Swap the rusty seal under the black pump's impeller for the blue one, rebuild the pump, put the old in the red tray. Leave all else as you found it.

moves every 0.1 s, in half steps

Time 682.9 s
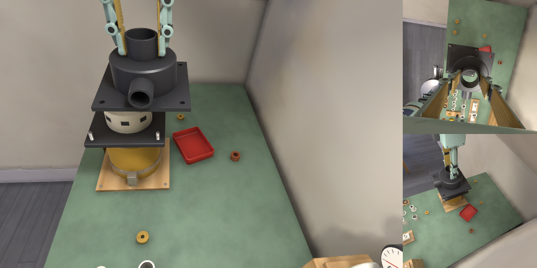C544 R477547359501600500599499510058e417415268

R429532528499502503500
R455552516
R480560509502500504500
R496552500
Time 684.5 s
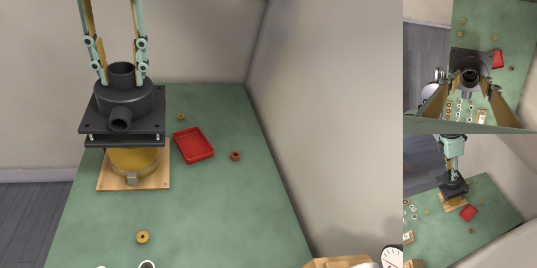C544 R466569364500600500599500511058e417421277

R499520498
R499516498
hold
hold
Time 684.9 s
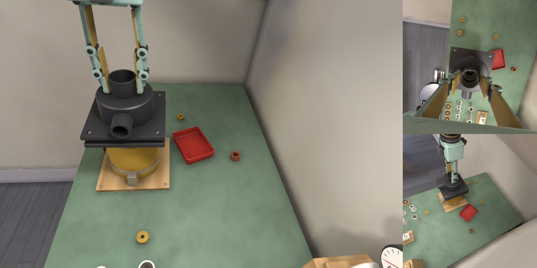C544 R466573363500600500599500511058e417422278

hold
hold
R500504500
R500510500
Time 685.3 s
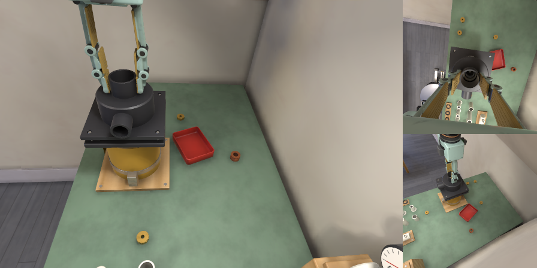C544 R466573363500600500599500511058e417423278

R500514500
R500512500
R500512500
R500512500
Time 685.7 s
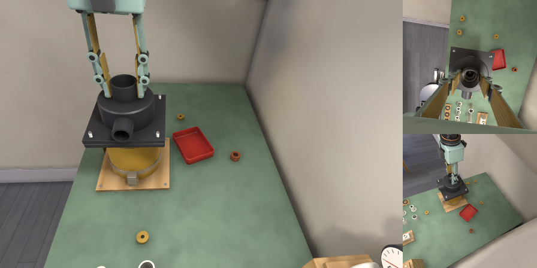C544 R466576364500600500599500511058e418424279

hold
hold
R499502498
R499502498500500500520
hold
